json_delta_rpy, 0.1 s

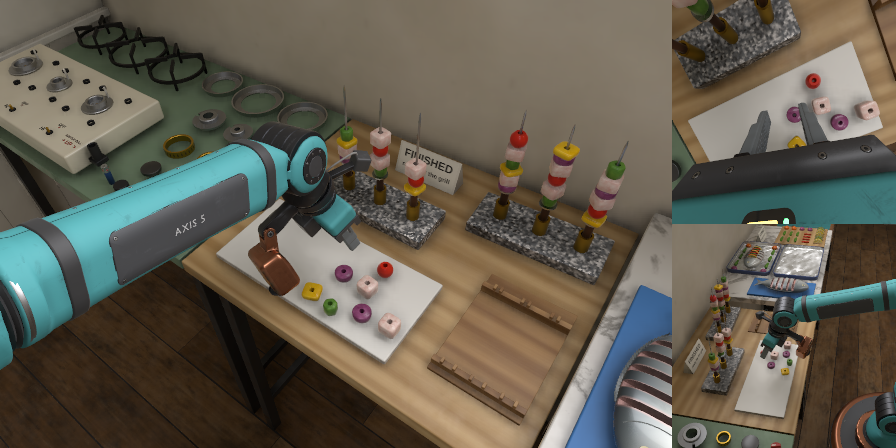R 589 -39 103, 35 -11 -93, -29 -96 0, 40. Camera 120 -371 737, 55 41 -73, 54 -84 -6

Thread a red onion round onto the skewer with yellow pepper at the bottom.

{"arm": {"position": {"x": -1.6, "y": -1.0, "z": -9.1}}}
